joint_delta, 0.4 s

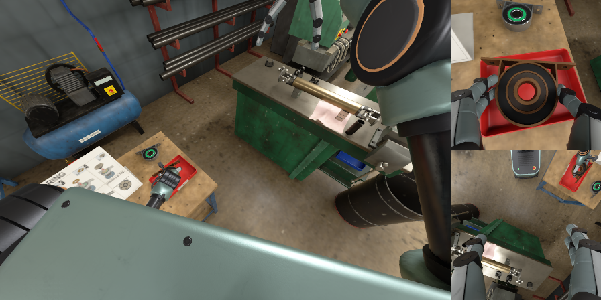R joints 112 -19 5 8 -116 -69, 622 -28 674, 0 0 -100, 0 100 0, 126, tips 0 -75 146, 12 74 147, -12 74 147. L joints -23 12 104 -21 -62 155, 372 401 88, 37 46 -81, 78 -63 0, 92, tips 0 57 146, 12 -52 147, -12 -52 147. Torso joints 929. Base. Camera 122 19 857, 53 13 -84, 24 -97 0

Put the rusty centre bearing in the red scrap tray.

R508500485502508499500 L525489428488544518485t500464497i500530497m500530497 B500500500
